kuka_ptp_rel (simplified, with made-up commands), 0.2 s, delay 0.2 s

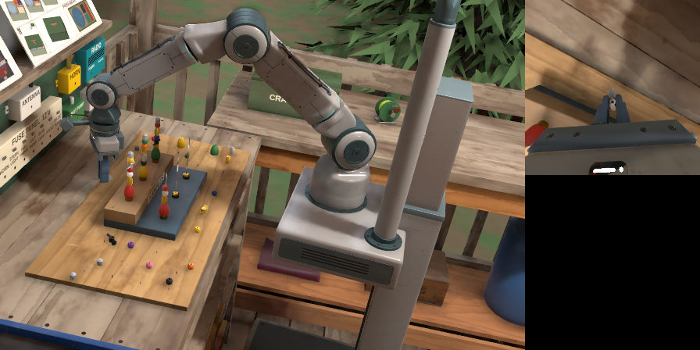R joints -28 44 -14 83 12 54 152, 619 196 56, 0 0 -100, 63 -78 0, 11. Torso joints 518. Base. Camera 0 1448 865, 16 -86 -48, -96 -25 14

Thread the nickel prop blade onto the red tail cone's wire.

PTP_REL {A1 -0.97, A2 -4.97, A3 1.05, A4 1.21, A5 -2.32, A6 3.47, A7 -5.46}
GRIP(0.0)
